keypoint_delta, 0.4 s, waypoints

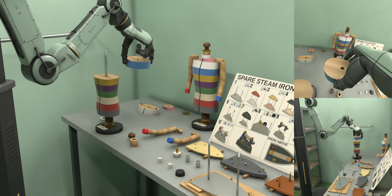R -43 263 1499, -10 95 28, 98 6 18, 57, tips 19 4 149, 19 107 150, 8 54 76, -13 51 67. Base. Camera 598, -1 27 96, 100 2 0

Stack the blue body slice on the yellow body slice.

R415442630517505479476497505t502518499i502482500m500500500r500499501 B500500500
